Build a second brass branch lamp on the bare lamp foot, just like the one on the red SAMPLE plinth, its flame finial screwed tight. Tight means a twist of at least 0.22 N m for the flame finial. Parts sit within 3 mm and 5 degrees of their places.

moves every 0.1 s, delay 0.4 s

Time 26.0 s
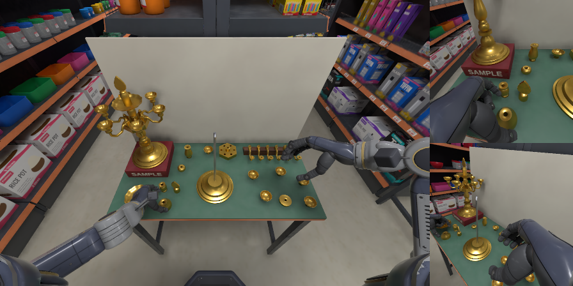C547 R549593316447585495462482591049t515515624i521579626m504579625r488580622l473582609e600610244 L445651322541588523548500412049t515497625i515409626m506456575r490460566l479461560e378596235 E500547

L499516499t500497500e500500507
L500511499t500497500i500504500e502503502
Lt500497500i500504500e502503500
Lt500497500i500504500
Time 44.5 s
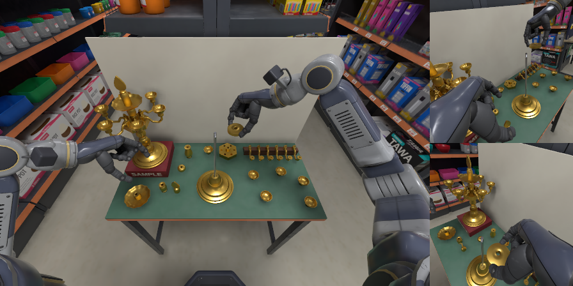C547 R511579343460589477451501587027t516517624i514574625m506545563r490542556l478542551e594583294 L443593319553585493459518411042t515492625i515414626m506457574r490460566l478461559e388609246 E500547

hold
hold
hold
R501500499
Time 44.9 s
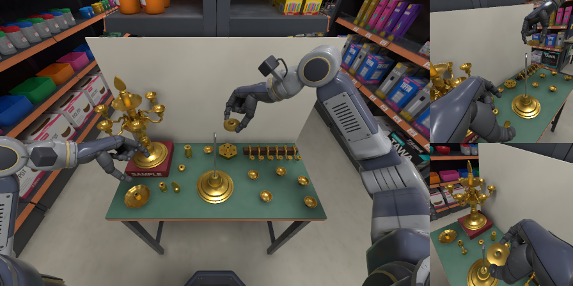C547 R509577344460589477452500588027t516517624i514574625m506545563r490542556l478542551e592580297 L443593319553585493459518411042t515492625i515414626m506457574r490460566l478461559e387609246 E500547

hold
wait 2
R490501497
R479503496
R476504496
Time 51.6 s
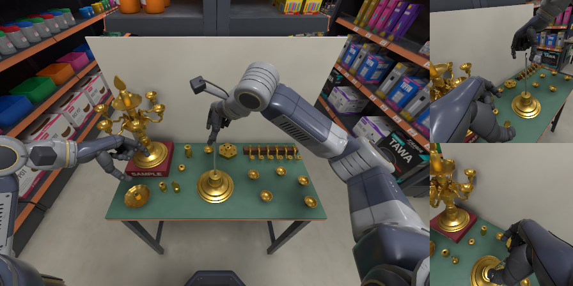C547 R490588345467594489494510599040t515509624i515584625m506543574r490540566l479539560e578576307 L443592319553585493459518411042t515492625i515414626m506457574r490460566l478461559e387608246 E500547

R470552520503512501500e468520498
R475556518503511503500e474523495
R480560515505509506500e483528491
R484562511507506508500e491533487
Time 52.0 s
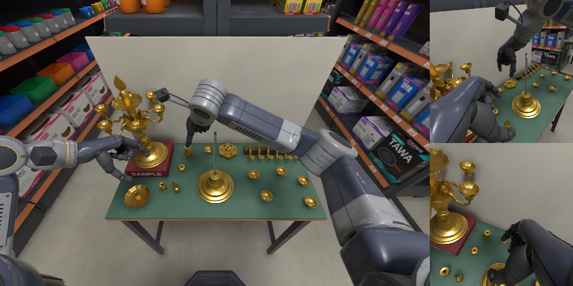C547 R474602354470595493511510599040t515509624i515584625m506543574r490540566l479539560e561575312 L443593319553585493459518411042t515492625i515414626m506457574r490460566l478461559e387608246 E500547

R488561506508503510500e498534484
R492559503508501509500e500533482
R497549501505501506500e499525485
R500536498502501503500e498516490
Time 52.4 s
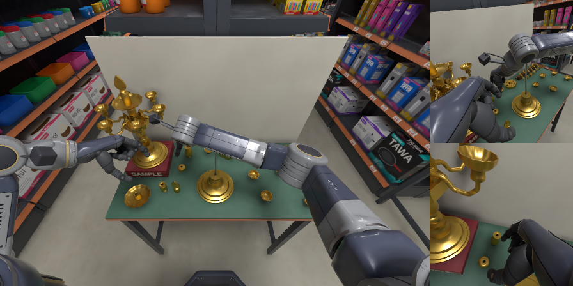C547 R463627362465593504525506597040t515509624i515584625m506543574r490540566l479539560e550585311 L443593318553585493459518411042t515492625i515414626m506457574r490460566l478461559e388608246 E500547

R501519498
R501506498501500501500
hold
hold
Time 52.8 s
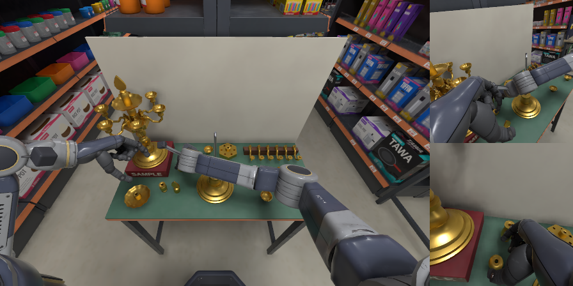C547 R459650365456589512527501596040t515509624i515584625m506543574r490540566l479539560e548598304 L443593318553585493459518411042t515492625i515414626m506457574r490460566l478461559e387609246 E500547

hold
hold
R501511500t500505500i501495500
R501521500
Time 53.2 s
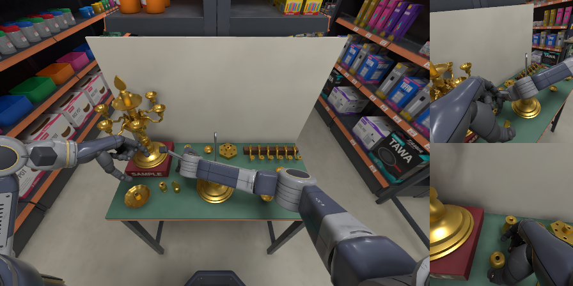C547 R459653364455588513528500596040t515509624i515584625m506543574r490540566l479539560e548600303 L443593319553585493459518411042t515492625i515414626m506457574r490460566l478461559e387608246 E500547

R501521499i500495500
R501515500500500500500t500504500i500495500
R501508499i500495500
Rt500503500i500495500
Rt500504500i500495500
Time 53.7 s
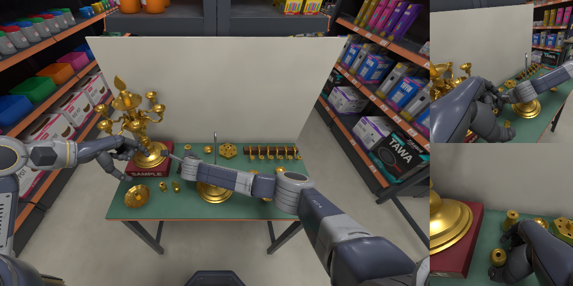C547 R459659364455588513528500596033t515513624i515580625m506543574r490540566l479539560e547602302 L443593319553585493459518411042t515492625i515414626m506457574r490460566l478461559e388608246 E500547

Rt500504500i500495500
Rt500504500i500495500
Rt499504500i500495500
Rt499504500i500495500
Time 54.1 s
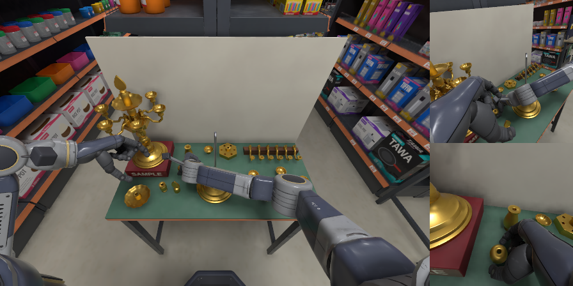C547 R459662365455588513528500596028t516516624i515574625m506543574r490540566l479539560e546603301 L443593319553585493459518411042t515492625i515414626m506457574r490460566l478461559e387608246 E500547

Rt499500500i500499500
Rt500510498i501491498m500500499r500500499l500501499
Rt501519495i502481494m500500497r500500497l500500498
R501498499l501500497
R501488499t500511498i501489497m500500497r500500497l501501497
R501476500m500500497r500500497l501501497e504490507
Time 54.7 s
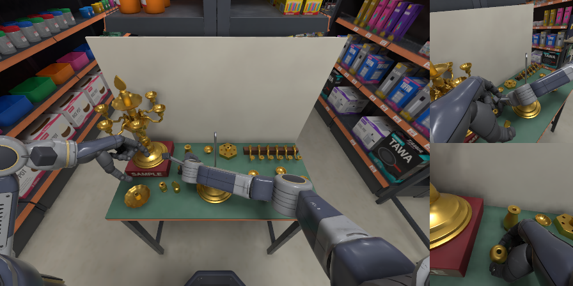C547 R459662365455588513528500596022t516520625i515570626m506543574r490540566l479539560e546603301 L443593319553585493459518411042t515492625i515414626m506457574r490460566l478461559e388609246 E500547

R502464500t501513498i503487497m500500497r500500497e506486510
R504455500500502500500t501512498i502488497m500500497r500500497l500500498e507485510
R506445499500503500500t501515497i502486496m500500497r500500497l500500498e506483511
R508439498500503500500t502517496i502483495m500500497l500500498e506480512
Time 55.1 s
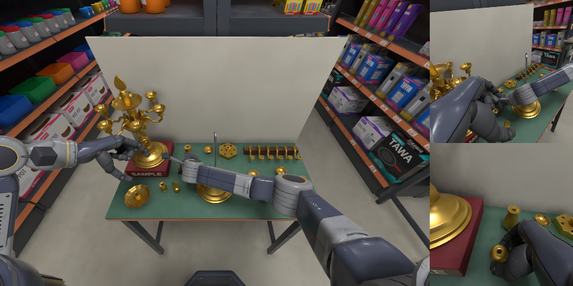C547 R459660364455588513528500596019t516522624i515568625m506544571r490540563l479539557e546603301 L443593319553585493459518411042t515492625i515414626m506457574r490460566l478461559e388608246 E500547

R509436495t502520495i503481494m500500497r500501498l500501498e507478512
R510436491t502523494i503479493m500500497e509477511
R513437488500497500500t502525493i503476492m500501498r499501498l500501499e512476510
R517439486500495500500r499501499l500501499e517477508
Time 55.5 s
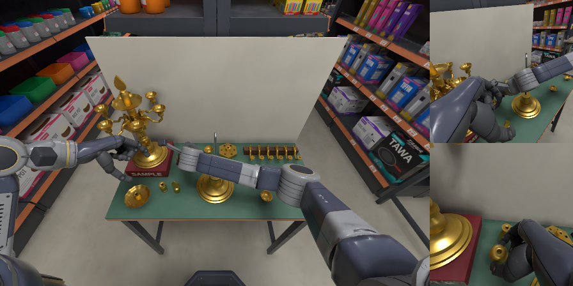C547 R460641365455588514530500595020t515521624i515568625m506544567r490540559l479540554e550596305 L443593318553585493459518411042t515492625i515414626m506457574r490460566l478461559e388609246 E500547

R524441484499494500500m500501499e521478506
R529444482499493500500i504477492r500502499e525480503
R535449481500492500500e528481500
R540454480500492500500e533485496
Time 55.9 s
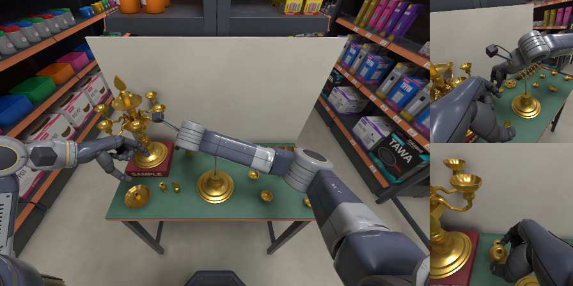C547 R465614361455588514530500595019t515522624i515568625m506544563r490541557l479541552e554586310 L443593318553585493459518411042t515492625i515414626m506457574r490460566l478461559e388609246 E500547

R544461478499492500500e537492491
R547468477499492500500e538496487
R549480476500492500500e540503481
R547490476500492500500e539510476
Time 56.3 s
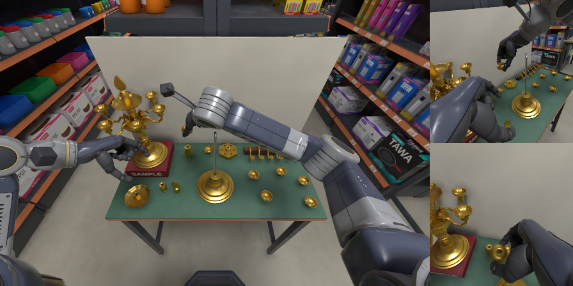C547 R476590354454588510520500598019t515522624i515568625m506545563r490543556l478542551e565578311 L443593318553585493459518411042t515492625i515414626m506457574r490460566l478461559e388609246 E500547

R539496480499494500500
R529500485499496500500
R515501492
R504500497500499500500
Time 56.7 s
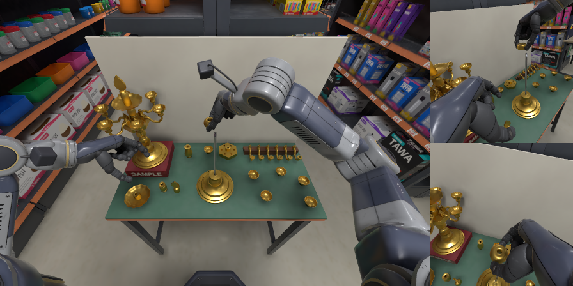C547 R496577344454588504509500600019t515522624i515568625m506545563r490543556l478542551e582576305 L443593319553585493459518411042t515492625i515414626m506457574r490460566l478461559e387608246 E500547

hold
hold
R490502504
R481504509499500499500
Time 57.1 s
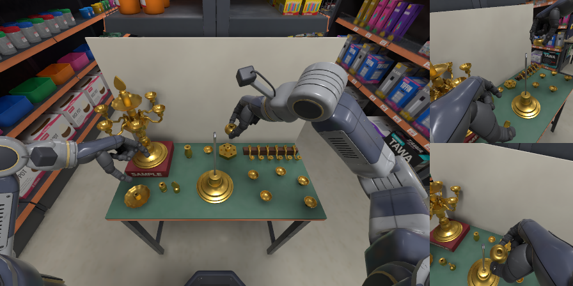C547 R508577337453588501502500600019t515522624i515568625m506545563r490543556l478542551e591581297 L443593319553585493459518411042t515492625i515414626m506457574r490460566l478461559e387609246 E500547

R477504510
R478504510500500499500
R484504506e489496508
R492504503e496498503
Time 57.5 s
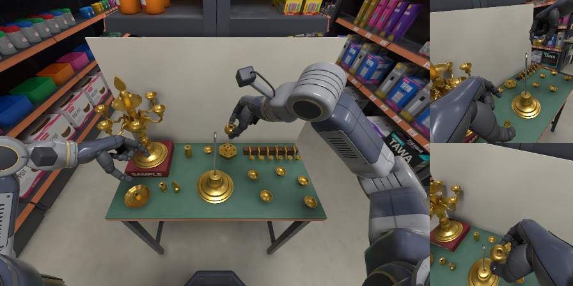C547 R506577338453588501502500600019t515522624i515568625m506545563r490543556l478542551e590581298 L443593319553585493459518411042t515492625i515414626m506457574r490460566l478461559e387609246 E500547

R498505500
R500507499
R501508499
R501507499
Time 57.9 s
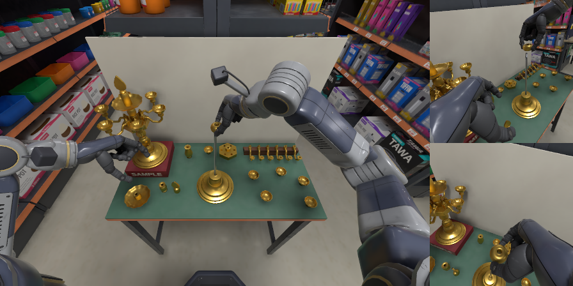C547 R498579343455589499502502600019t515522624i515568625m506545563r490543556l478542551e584579303 L443593319553585493459518411042t515492625i515414626m506457574r490460566l478461559e388609246 E500547

R501504499
hold
hold
hold
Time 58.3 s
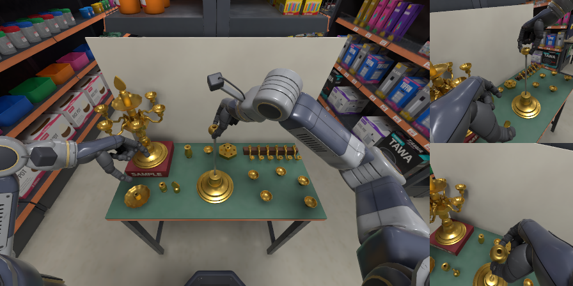C547 R496583343455589500502501600019t515522624i515568625m506545563r490543556l478542551e584580303 L443593319553585493459518411042t515492625i515414626m506457574r490460566l478461559e387609246 E500547

R500509499
R500522499
R501536499e505523486
R501545499e507528481
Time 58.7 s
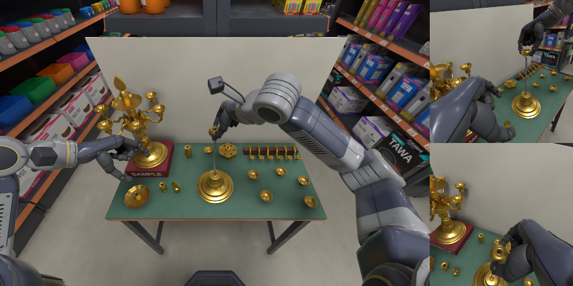C547 R497584343455589500502501600019t515522624i515568625m506545563r490543556l478542551e584581302 L443593319553585493459518411042t515492625i515414626m506457574r490460566l478461559e387609246 E500547

R500550499e505531478
R500552499e503531475
R500553499e502530474
R500553499e501528474
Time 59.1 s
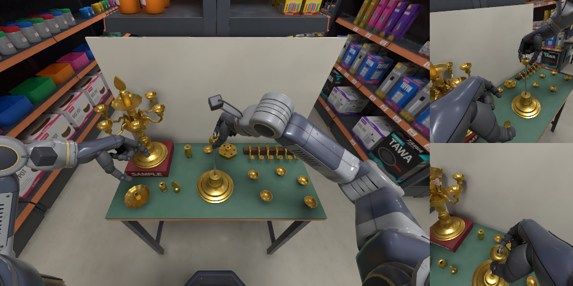C547 R497596343455589500502501600019t515522624i515568625m506545563r490543556l478542551e585587299 L443593319553585493459518411042t515492625i515414626m506457574r490460566l478461559e387609246 E500547

R500550500e500524476
R500545500e499519479
R501534499
R501522499
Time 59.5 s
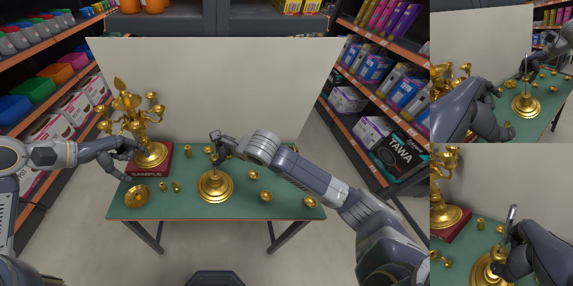C547 R496620343455589500502501600019t515522624i515568625m506545563r490543556l478542551e586601288 L443593319553585493459518411042t515492625i515414626m506457574r490460566l478461559e387608246 E500547

R500510499
hold
hold
R500500500t501513497i502488497 L504509508498495500500t501499500i501502500
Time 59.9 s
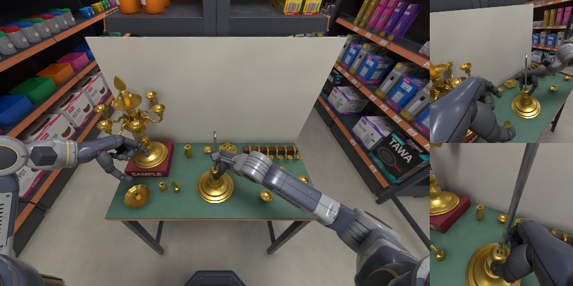C547 R496637343455589500502501600019t515522624i515568625m506545563r490543556l478542551e586610278 L443593319553585493459518411042t515492625i515414626m506457574r490460566l478461559e387608246 E500547

Rt499500500i500499500 L508519518496490499500t501494500i501507500m500500499r500500499l501500499
Rt500499500i500501500 L513529528495484498500t500499500i500502500m500499500r501500500l501500500
R502500499t500498500i500503500 L516537534494478499500t500492500i500507500m500500498r500500499l501500499
R509498499t500497500i500504500 L518539535494474500500t500502500i500497500m500500501r500500501l500500501
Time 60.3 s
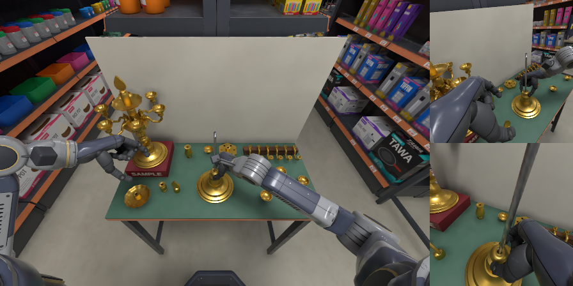C547 R497639343455589500502501600019t515522624i515567625m506545563r490543556l478542551e586611277 L443593319553585493460518410042t515492625i515414626m506457574r490460566l478461559e387609247 E500547

R517495498t500493500i500509500m500499503r500499502l500499501 L519537534495472500500
R523493498t500495500m500499507r500500504l500499504 L519532533497471501500
R526492497500499500500m500498507r500499505l500499503e519492488 L518526534497471503500
R529487494501496501500i500502500m500499507r500497505l501499505e524488485 L515522538496471504500
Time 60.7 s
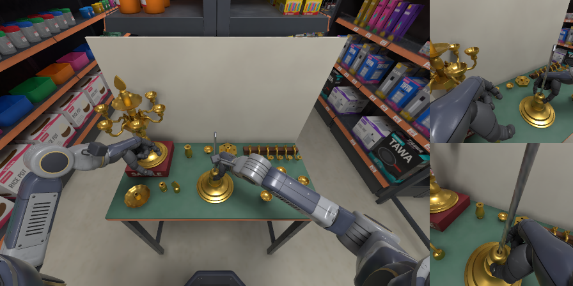C547 R497639343455589500502501600023t515519624i515570625m506545563r490543556l478542551e586611277 L449607333555583500486509401034t515487625i515420626m506456573r490460565l479461559e394614248 E500547

R532480491502494501500m500500505r500497504l500500503e528485480 L513520542496471505500
R534471485503492502500r500499504l500500503e531481475 L511517546496471505500
R536464480503489503500t500501500m500501502r500500502l500500502 L510515548496471505500
R538461477503488504500r500500502 L510513548496472504500e525477560
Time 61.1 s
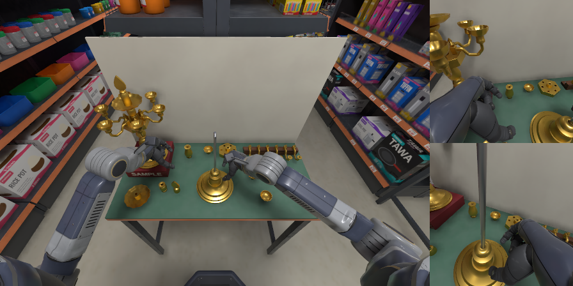C547 R507636342455589500501501600032t515514624i515578625m506543569r490542560l478540554e592610272 L457621349550585517528503404039t515491625i515416626m506457574r490460566l478461560e404621255 E500547

R539459477504487504500r500500502 L509512545496474504500e530474554
R539459476504487503500l501499501 L507513535497478504500e530479540
R538459476504488503500 L505517524498484502500e525486525
R535460475505489503500i500501500 L501522513499489501500
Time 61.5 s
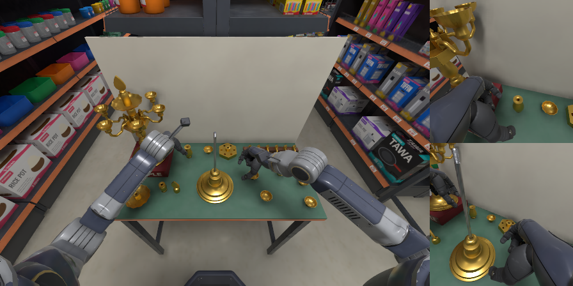C547 R522622335452587497487496599032t515514624i515578625m506544574r490540564l478540558e605601260 L461629369533590528565500424040t515491625i515416626m506457574r490460566l478461560e411616277 E500547

R531462475505490502500 L499523504500494501500
R524470478504493502500 L499515500
R517478484503495501500 L499504500
R508488491
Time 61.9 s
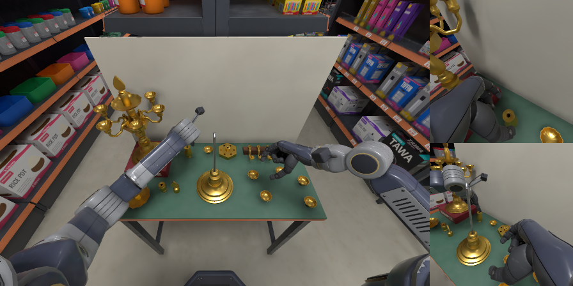C547 R539605325448585495470488595032t515514624i515579625m506544574r490540566l479539559e614591243 L464637383521593532584500445040t515491625i515416626m506457574r490460566l478461560e423608295 E500547

hold
hold
hold
hold
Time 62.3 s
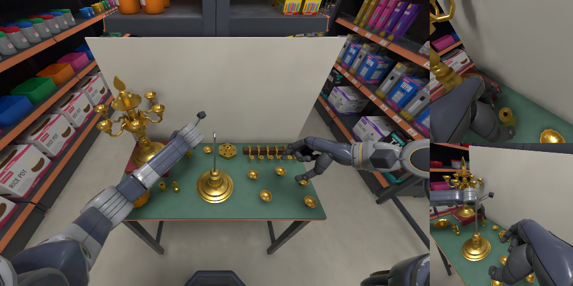C547 R549593317447585495462481591032t515514624i515579625m506544574r490540566l479539559e614590232 L464643384519593532586500448040t515491625i515416626m506457574r490460566l478461560e426608295 E500547

R499499499 L499499498
hold
hold
hold
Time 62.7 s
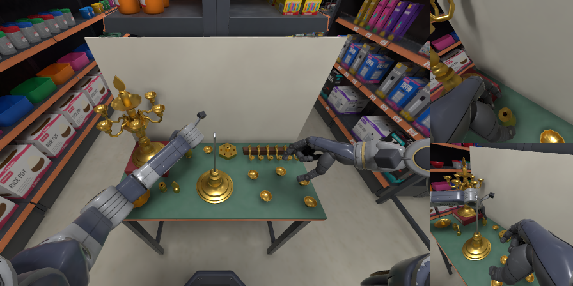C547 R549593316447585495462482591032t515514624i515579625m506544574r490540566l479539559e614590232 L464643384519593532586500448040t515491625i515416626m506457574r490460566l478461560e426608295 E500547

L499509498500499499500t500496500i500504500
R499499499 L499520497
L499527497t500496500i500505500
L499527498t500496500i500505500
L500523499i500505500
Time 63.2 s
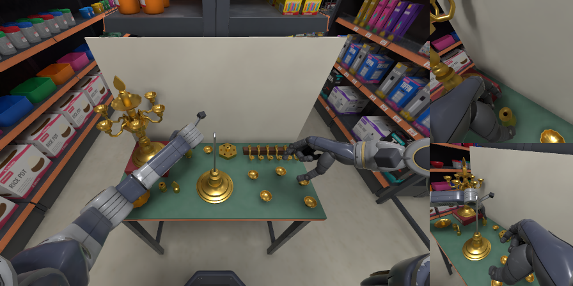C547 R549593316447585495462482591032t515514624i515579625m506544574r490540566l479539559e614590232 L464643384519593532586500448040t515491625i515416626m506457574r490460566l478461560e426608295 E500547

L499515499500500500500t500497500i500505500e501500500
L499507499t500496500i500505500e499499502
Lt500496500i500505500
Lt500495500i500506500
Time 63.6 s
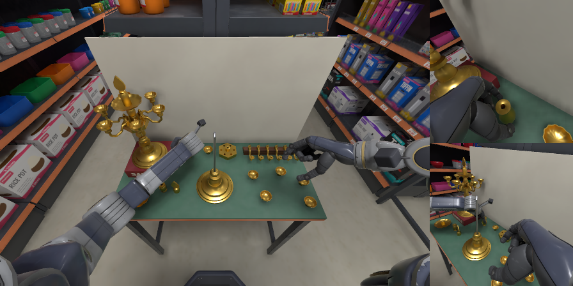C547 R549593316447585495462482591032t515514624i515579625m506544574r490540566l479539559e614590232 L464653383520593532586500449033t515486625i515421626m506457574r490460566l478461560e427612292 E500547

L499499499t500495500i500503500
Lt500495500i500500499
Lt500494499i500508499
Lt501482496i502520495m500500497r500500497l500500498
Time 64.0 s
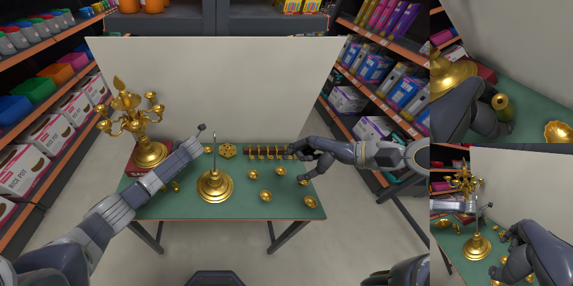C547 R549593316447585495462482591032t515514624i515579625m506544574r490540566l479539559e614589232 L464657384519593532586500449025t515482625i515427626m506457574r490460566l478461560e427612292 E500547

Lt502472491i504531490l501500497
Lt503469490i505532488m500500497r500500497
Lt502468489i505533487m500500497r500500497l501499497
L500498499m500500497r500500497
L500489499t503469490m500500497l500500498
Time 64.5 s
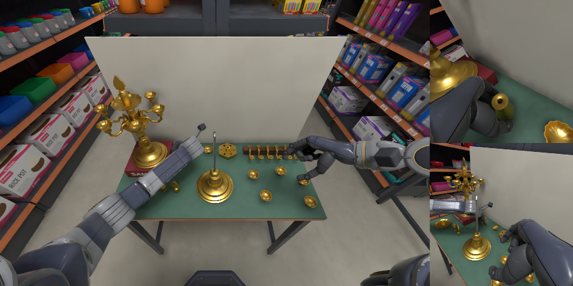C547 R549593316447585495462482591032t515514624i515579625m506544574r490540566l479539559e614589232 L464657384519593532586500449021t515479625i515429626m506457574r490460566l478461559e427612292 E500547

L499478498500501500500t505469490m500500497r500500497l500500498
L498465496500505500500t509470490m500500497l500500498
L498456490501510500500t510470489i499528488m500500497r500499497l500499498
L500452482501517500500e477497493
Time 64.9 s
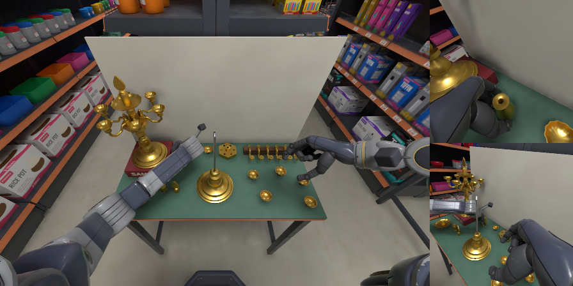C547 R549593316447585495462482591032t515514624i515579625m506544574r490540566l479539559e614589232 L464657383520593532586499449019t514477624i521430626m506456569r490460561l479460555e427612292 E500547

L504448474500521500500t508474490i500523490m500499497r500499498l500499498e475496492
L509446470500521500500e481495495
L515448469500520500500e487492501
L517448469500519500500i501525489r499498499e489488507
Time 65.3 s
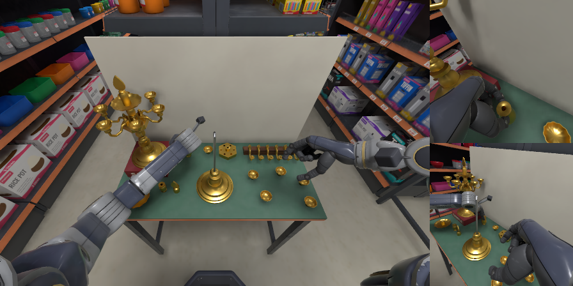C547 R549593316447585495462482591032t515514624i515579625m506544574r490540566l479539559e614589232 L463644381522593531582500442007t513470623i520440624m506456566r490460558l479460553e423611291 E500547

L516448469500519500500e491485510
R499499499 L515448468500519500500e492482513
L516448468500520499500t507474490e494479516
L516448469500520499500e498476519
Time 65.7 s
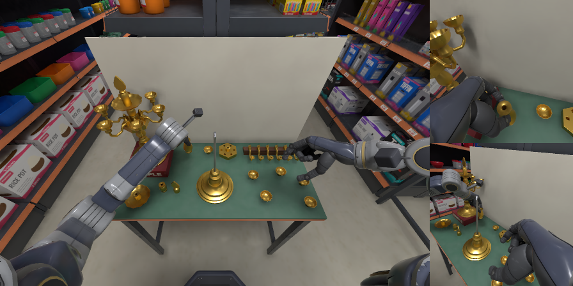C547 R549593316447585495462482591032t515514624i515579625m506544574r490540566l479539559e614590232 L468622369530593523560500420008t516470623i520439624m506455563r490459557l478459551e415609289 E500547

L516448469500520500500e501473521
L516450470500519500500e502469521
L515453472500517499500e495462519
L512462477499514499500e489462514
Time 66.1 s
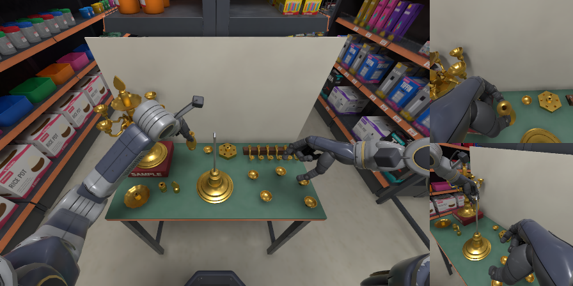C547 R549593316447585495462482591032t515514624i515579625m506544574r490540566l479539559e614590232 L475600355535593514535501406008t516470623i519439624m506455563r490457556l478459551e411602294 E500547

L507473484499510499500e492469509
L504484492e494483504
Le497494501
hold
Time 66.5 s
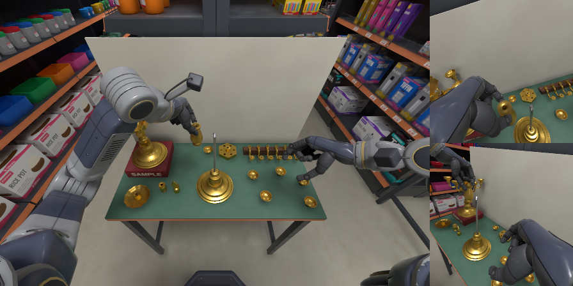C547 R549593316447585495462482591032t515514624i515579625m506544574r490540566l479539559e614590232 L482579342537593504508501400008t518470623i519439624m506455563r490457556l478459551e410588303 E500547

L499499499500500500500
L500498499
L508495504e502491505
L516493508501500499500e502483507
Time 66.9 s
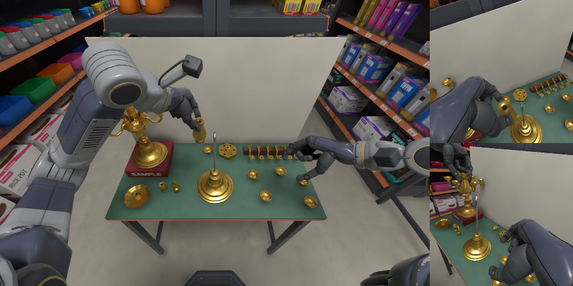C547 R549593317447585495462482591032t515514624i515579625m506544574r490540566l479539559e614590232 L484572338538593500499501400008t518470623i519439624m506455563r490457556l478459551e408580305 E500547

L517492509e506485508
L514493507501500499500e509491507
L510495505e508496505
L507496503502500499500e506497503
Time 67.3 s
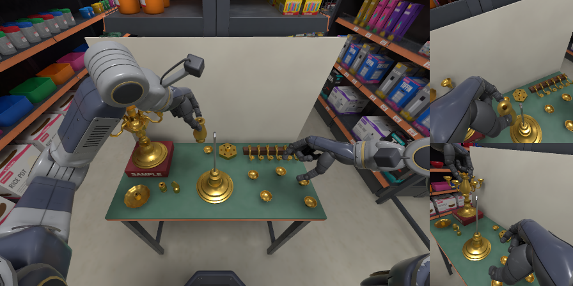C547 R549593317447585495462482591032t515514624i515579625m506544574r490540566l479539559e614589232 L486572339538593500499501400008t518470623i519439624m506455563r490457556l478459551e408578306 E500547

L505497502e504499502
L505500502e502500501
L503503501
L500506499
